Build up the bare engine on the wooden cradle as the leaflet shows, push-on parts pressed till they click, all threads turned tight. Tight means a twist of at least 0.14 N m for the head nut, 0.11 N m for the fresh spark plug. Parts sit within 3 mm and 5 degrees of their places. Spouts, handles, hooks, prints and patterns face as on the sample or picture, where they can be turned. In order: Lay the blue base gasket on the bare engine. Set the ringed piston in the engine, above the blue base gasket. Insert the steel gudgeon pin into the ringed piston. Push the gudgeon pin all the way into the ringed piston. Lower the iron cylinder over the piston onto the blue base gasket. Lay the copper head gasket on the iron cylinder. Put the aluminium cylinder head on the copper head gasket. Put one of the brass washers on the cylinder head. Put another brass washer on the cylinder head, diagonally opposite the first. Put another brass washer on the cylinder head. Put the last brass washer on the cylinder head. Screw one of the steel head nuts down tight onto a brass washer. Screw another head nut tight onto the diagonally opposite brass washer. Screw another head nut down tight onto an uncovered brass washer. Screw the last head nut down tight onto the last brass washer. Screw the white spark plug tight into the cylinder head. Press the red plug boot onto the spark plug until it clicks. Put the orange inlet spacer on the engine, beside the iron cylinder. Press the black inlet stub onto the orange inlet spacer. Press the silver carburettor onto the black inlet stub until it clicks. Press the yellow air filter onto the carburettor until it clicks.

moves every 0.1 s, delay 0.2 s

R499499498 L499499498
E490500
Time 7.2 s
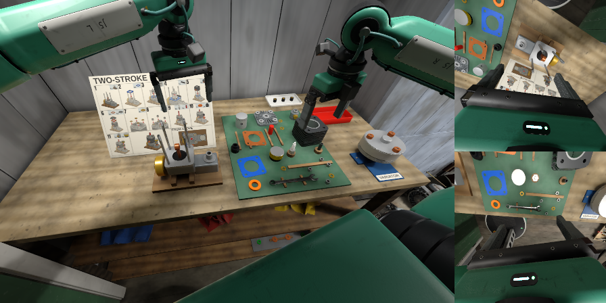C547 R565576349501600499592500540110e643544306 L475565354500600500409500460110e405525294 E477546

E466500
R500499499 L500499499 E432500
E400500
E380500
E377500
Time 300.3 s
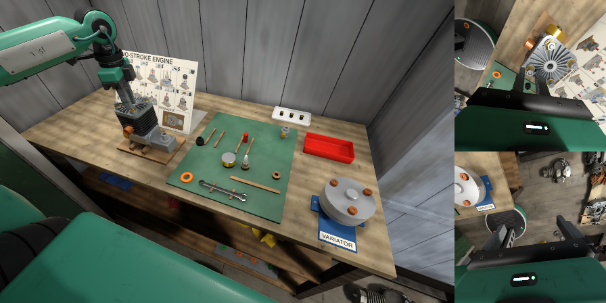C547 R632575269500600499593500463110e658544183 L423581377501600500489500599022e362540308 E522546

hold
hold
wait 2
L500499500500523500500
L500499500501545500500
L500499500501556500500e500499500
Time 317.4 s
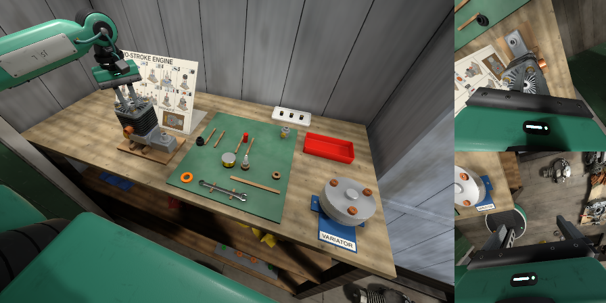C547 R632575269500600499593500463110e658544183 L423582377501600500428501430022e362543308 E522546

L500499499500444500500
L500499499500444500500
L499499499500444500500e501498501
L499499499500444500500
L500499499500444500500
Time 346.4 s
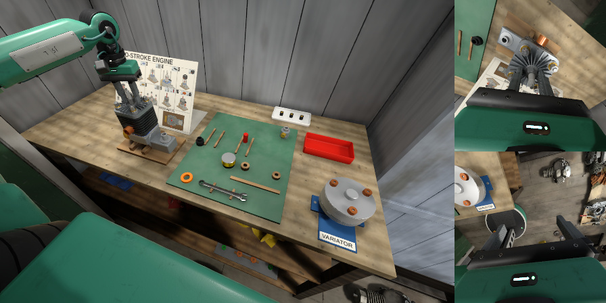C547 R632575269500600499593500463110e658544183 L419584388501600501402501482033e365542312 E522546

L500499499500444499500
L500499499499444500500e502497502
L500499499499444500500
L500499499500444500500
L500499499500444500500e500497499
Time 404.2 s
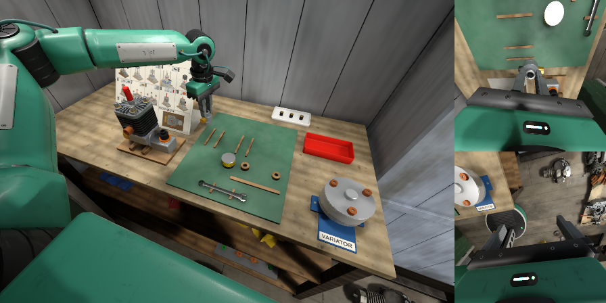C547 R632576269500600499593500463110e657544183 L477593384502600501444502417021e393532337 E522546

L445498490
L447502491
L452506492
L465510494e480510481
L479512496
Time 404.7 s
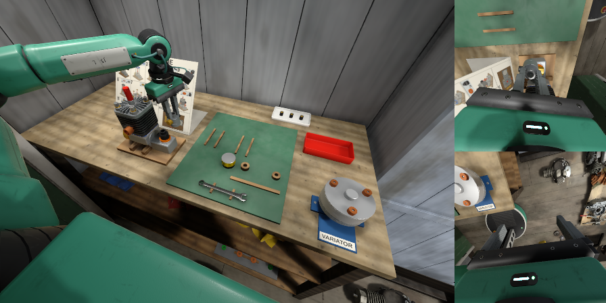C547 R632576269500600499593500463110e658544183 L449594380502600501444502417021e373541322 E522546

L491508498
hold
hold
hold
hold
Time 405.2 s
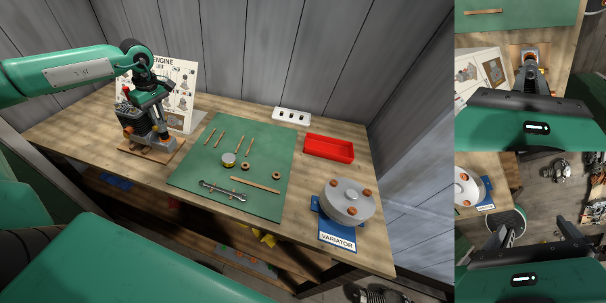C547 R632576269500600499593500463110e658544183 L441598379501600501444501417021e369542318 E522546

hold
hold
L501499499
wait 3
L499499499500497500500
L499499499500493501500
L500500499500489501500
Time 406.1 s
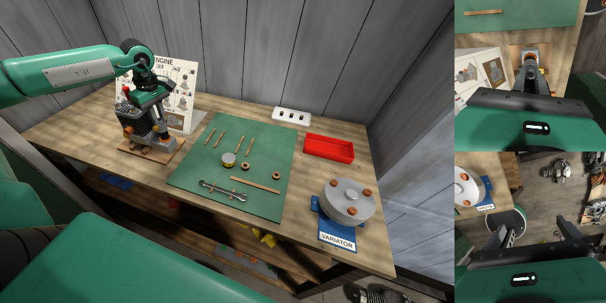C547 R632576269500600499593500463110e658544183 L441598379501600501444501417021e369542318 E522546

L500500499500488501500
L500501499500491500500
L500503500
L500505499
L499505499
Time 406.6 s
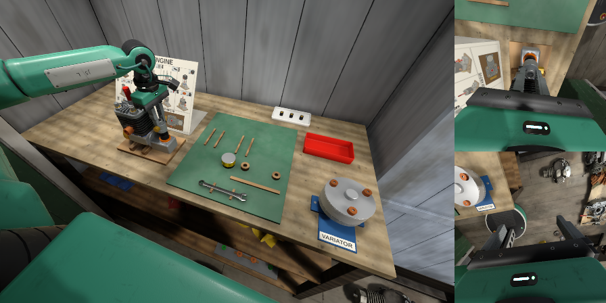C547 R632576269500600499593500463110e658544183 L441599379500600500459500409021e370543319 E522546

L499504499
L500505499
L500505499
hold
hold
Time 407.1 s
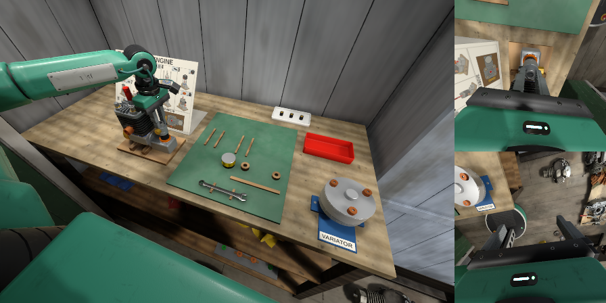C547 R632576269500600499593500463110e658544183 L441602379500600500459501409021e370543319 E522546

L499504499
L499509499
L499513499
L499516499
L499516499
hold
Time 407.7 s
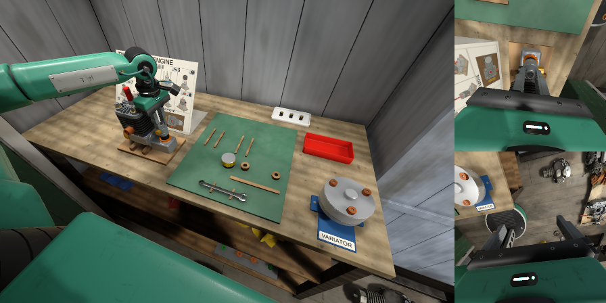C546 R632576269500600499593500463110e658544184 L441603380500600501459501409021e370544320 E522546

hold
L499516499
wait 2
L499512499
L499509499
L499506499
L500504499
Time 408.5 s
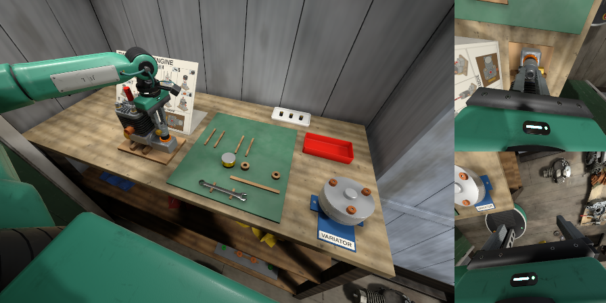C546 R632576270500600499593500463110e658544185 L441603380500600501459501409021e370544321 E522546

L500502499
L500501499500499500510
L500501499500499500509
hold
hold
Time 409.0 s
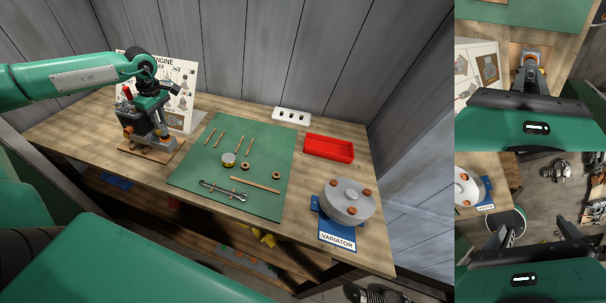C547 R632575269500600499593500463110e658544183 L441602379500600501459501409031e370544319 E522546

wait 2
L499490498e501494500
L502480497
L515474494
L531478488
L545489485
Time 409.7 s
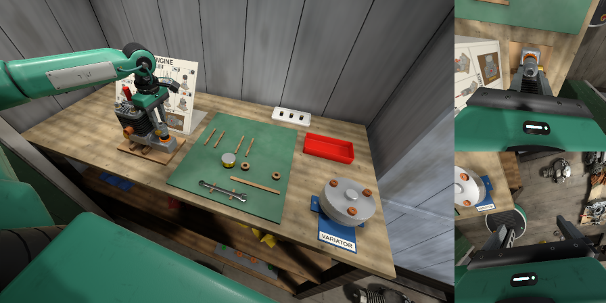C547 R632576269500600499593500463110e658544183 L442598378500600501460501409030e371541320 E522546

L552501482500501500507e528486524
L554510481e533486526
L553514482500500499511e535489526
L552519482e539493527
L551521483500500499512
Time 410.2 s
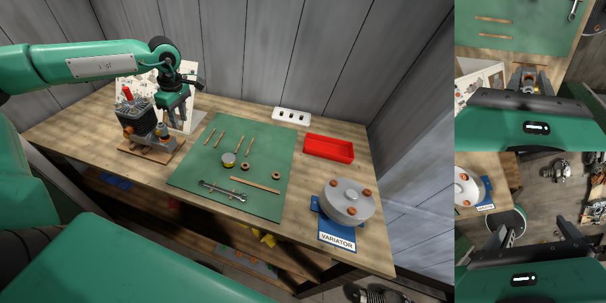C547 R632576269500600499593500463110e658544183 L466596371500600501459501409047e385534332 E522546

L550524483
L548527483500500499503
L544530485
L537532488e539506518
L525529492e529508513
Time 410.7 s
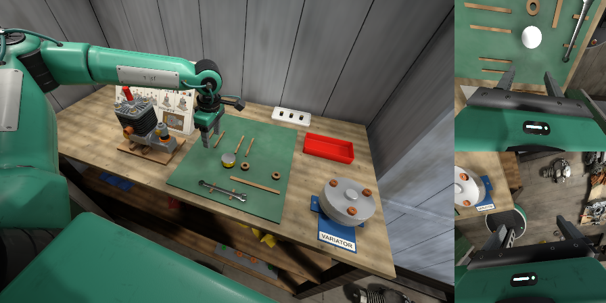C547 R632576269500600499593500463110e657544183 L493609362500600500459500409063e406535345 E522546

L513523495e517509508
L504513497
hold
hold
hold
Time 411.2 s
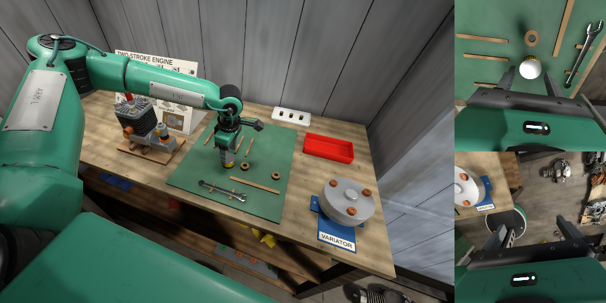C547 R632576269500600499593500463110e657544183 L503621359500600500459501409063e414538348 E522546

hold
hold
L498500500
hold
hold
L499499500
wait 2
L499510499
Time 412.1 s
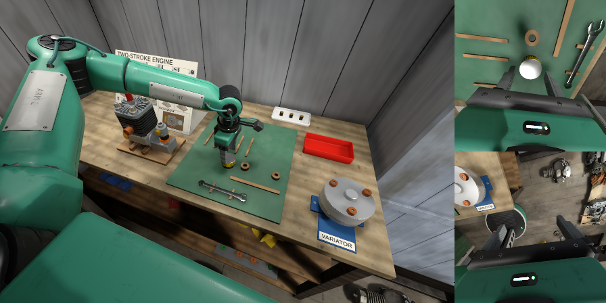C547 R632576269500600499593500463110e657544183 L502621360501600500459501409063e414538348 E522546

L499520499
L499522499499500500500
L499516500
L499508500
hold
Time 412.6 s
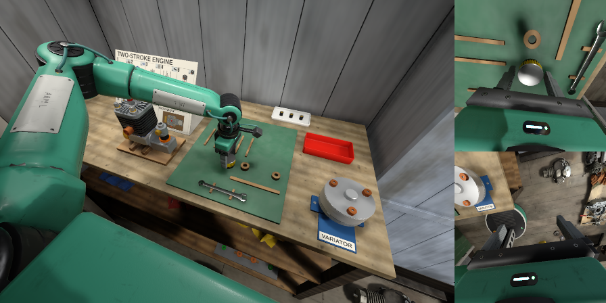C547 R632576269500600499593500463110e657544183 L502629360500600499459500409063e415542349 E522546

L499499499
L499499499501500500460
L499499499500500500460
L499499500500500500460
L499500500500500500490
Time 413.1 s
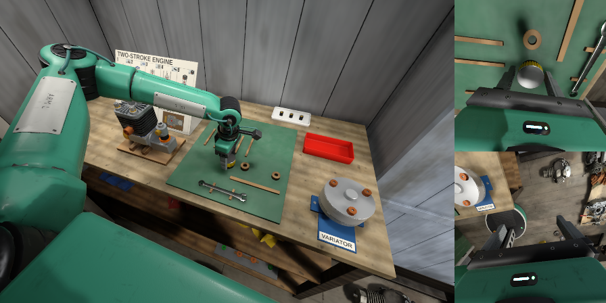C547 R632576269500600499593500463110e657544183 L502629360500600500459500409051e415543349 E522546

L499500500500500500490
L499500499500500500490
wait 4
L499489499
L497477499
L490466502500499499500e488485493
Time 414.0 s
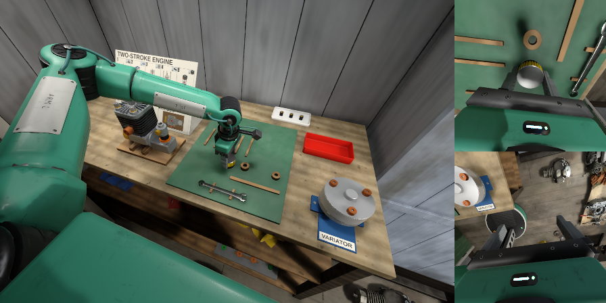C547 R632576269500600499593500463110e657544183 L502629360500600500459500409051e415542349 E522546

L481462504e479483489
L471461508500499500500
L463464511500499500500
L459468512500499500500
L457471513500499500500
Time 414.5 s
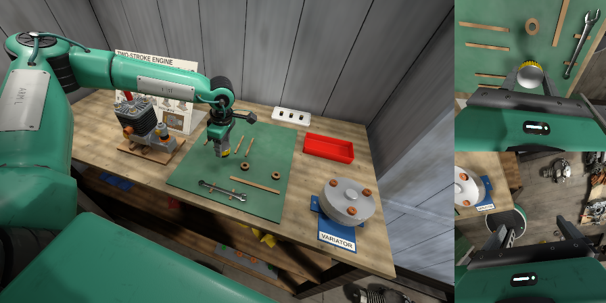C547 R632576269500600499593500463110e657544183 L495613362501600500460500408051e406536345 E522546

L456473513500498501500e467496479
L454475514
L454477513500499500500
L453479514500499500500
L452482515
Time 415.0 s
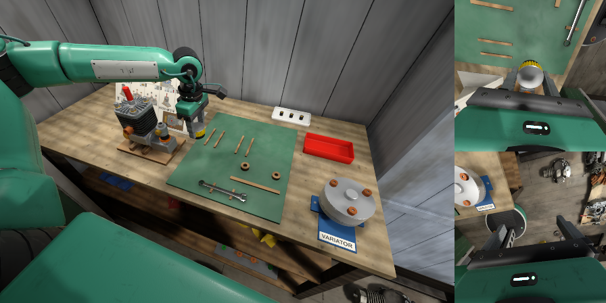C547 R632576269500600499593500463110e657544183 L471597369501600500462500407051e384535331 E522546

L452485515500499501500e476505479
L454491514
L459497512500499500500
L470506509500499500500
L483511505
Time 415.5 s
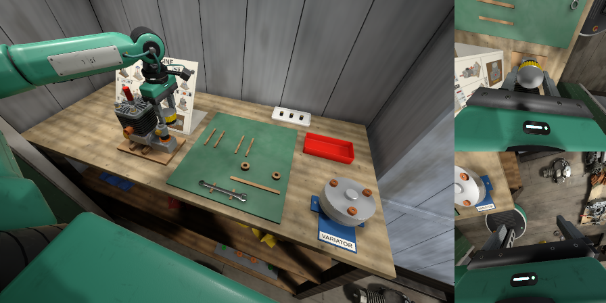C547 R632576269500600499593500463110e658544183 L449590376501600500463500407051e373538322 E522546

L493508502
L498503500
hold
L500499498
hold
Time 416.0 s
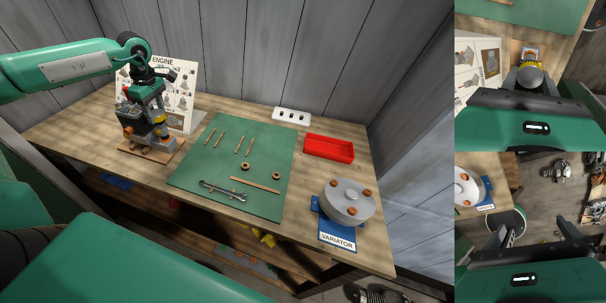C547 R632576269500600499593500463110e658544183 L440594379501600500464500407051e369542318 E522546

hold
L501499499500499500500
L501498498
hold
hold
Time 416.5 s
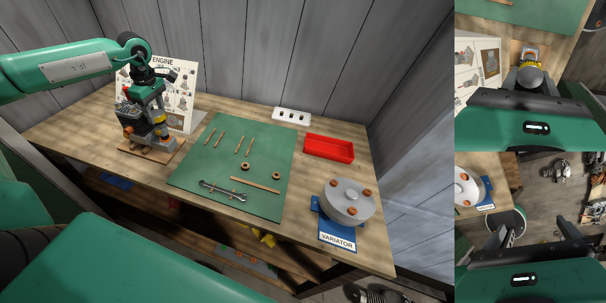C547 R632576269500600499593500463110e658544183 L441594378501600500465500406051e369541318 E522546

hold
L500501500
L500503500
L500504501501501500500
L501504501
L500505500
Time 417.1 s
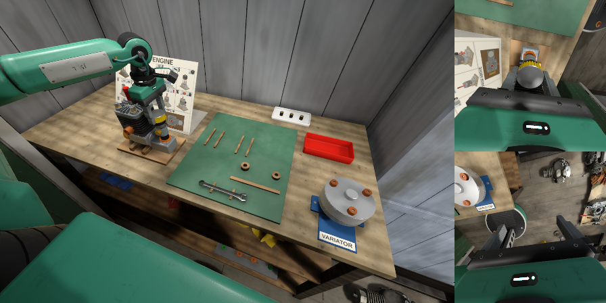C547 R632576269500600499593500463110e658544183 L441595379501600500465500406051e370542319 E522546

L500505499
L499505499
L500505499
L500505499
L500505499
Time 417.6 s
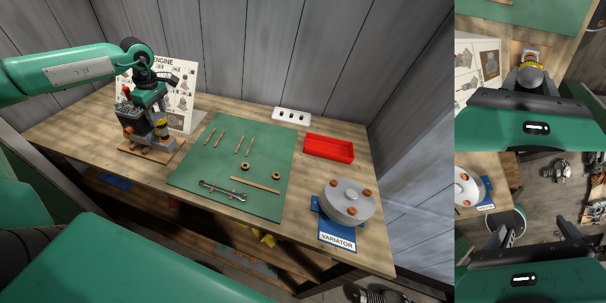C547 R632576269500600499593500463110e658544183 L441598379501600500464501407051e370543319 E522546

L499503499
L499502499
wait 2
L500505500
L500509500
L499513500
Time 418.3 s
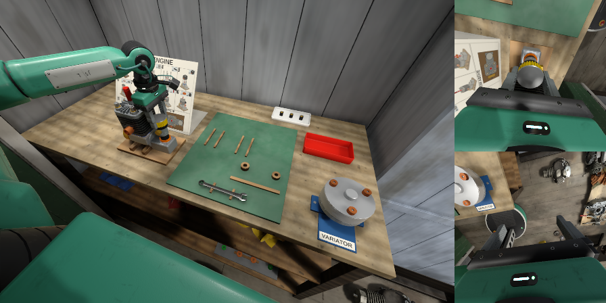C547 R632576269500600499593500463110e658544184 L441599379501600501464501407051e370543319 E522546

L499516500
hold
L499516500
hold
hold
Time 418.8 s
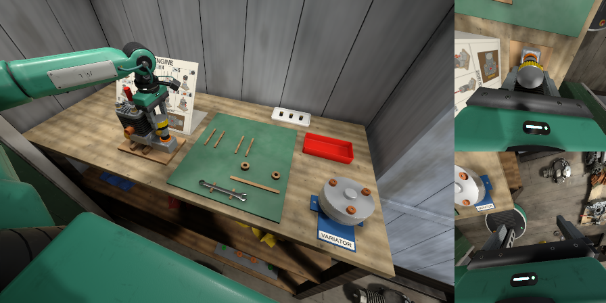C546 R632576270500600499593500463110e658544185 L441600380500600501464501407051e370543321 E522546

L499512500
L499509500
L499506500
L499503500
L500501500
L500500500500500499512
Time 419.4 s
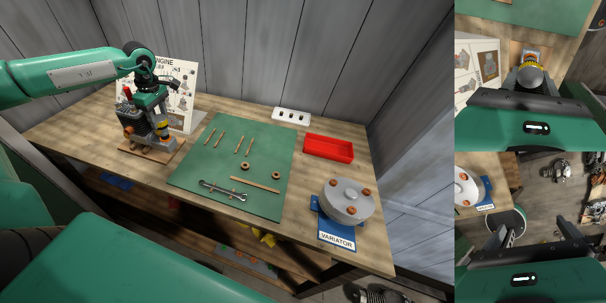C546 R632576270500600499593500463110e658544184 L441599380501600500464500407051e370543320 E522546

hold
hold
L499499498
Le501495500
hold
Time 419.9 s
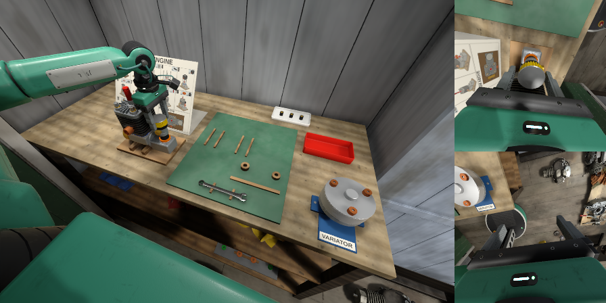C547 R632575269500600499593500463110e658544183 L441600379501600500464500407063e370543319 E522546

hold
hold
hold
hold
L500486499
L501471498
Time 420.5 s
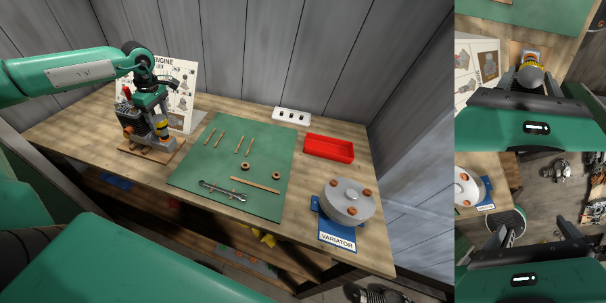C547 R632575269500600499593500463110e658544183 L441599379502600500464500407063e370542319 E522546

L508459495
L515456491
L520456490
L521461490
L518471492e511484507
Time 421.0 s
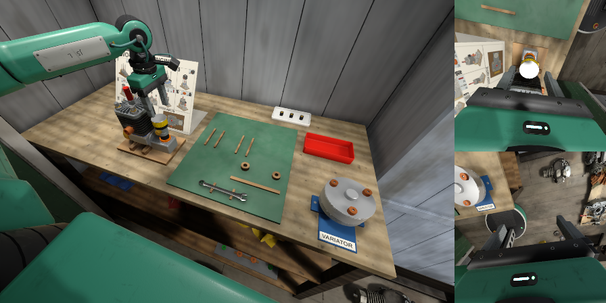C547 R632575269500600499593500463110e658544183 L446580377502600500464501407063e372537320 E522546

L514482493e509486505
L507491496e505493503
hold
hold
hold
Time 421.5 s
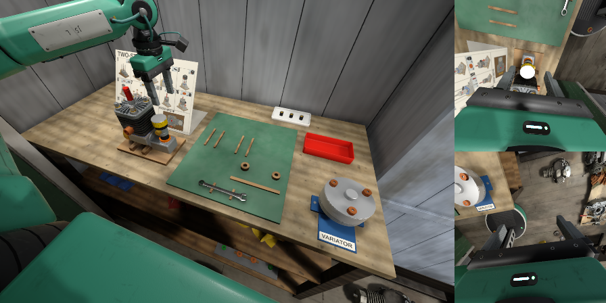C547 R632576269500600499593500463110e658544183 L452572374501600500464501407063e376532323 E522546

hold
hold
hold
L499500499
hold
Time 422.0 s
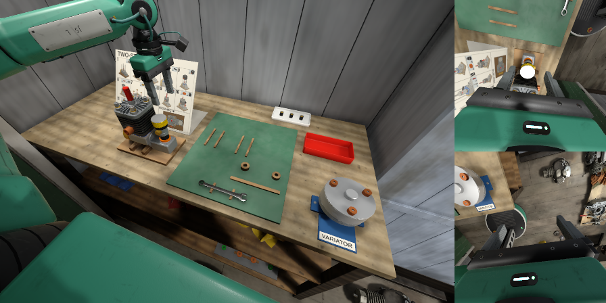C547 R632576269500600499593500463110e658544183 L452572374502600500464500407063e376532323 E522546

hold
hold
hold
hold
hold
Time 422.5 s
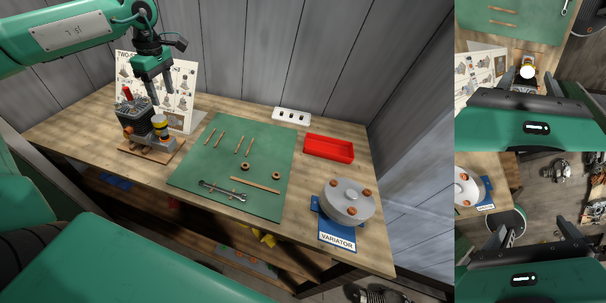C547 R632576269500600499593500463110e658544183 L452572374502600500464500407063e376532323 E522546

done
